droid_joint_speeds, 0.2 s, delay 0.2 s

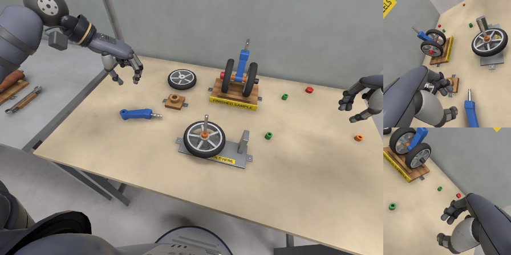R joints 81 76 -66 119 -105 73 -147, 500 -321 203, 0 0 -100, 99 16 0, 24, tips 15 27 124, 24 66 125, 6 67 125, -10 41 66, -22 39 60. L joints 69 68 -50 102 104 -79 -28, 501 300 203, 0 0 -100, -50 86 0, 28, tips 15 -25 124, 24 -68 125, 7 -69 125, -10 -40 66, -22 -38 59. Torso joints 684. Base. Camera 123 17 527, 59 13 -80, 21 -98 0

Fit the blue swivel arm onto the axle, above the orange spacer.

[0.01, 0.01, 0.01, 0.03, 0.00, 0.01, 0.02, 0.75, 0.000, 0.000, 0.000, 0.000, 0.000, 0.000, 0.000, 0.000, 0.000, 0.000, 0.000, 0.000, 0.000, 0.000, 0.000, -0.01, 0.03, 0.01, 0.02, 0.02, 0.01, -0.01, 0.70, 0.000, 0.000, 0.000, 0.000, 0.000, 0.000, 0.000, 0.000, 0.000, 0.000, 0.000, 0.000, 0.000, 0.000, 0.000, 0.000, 0.244, -0.009, -0.42]
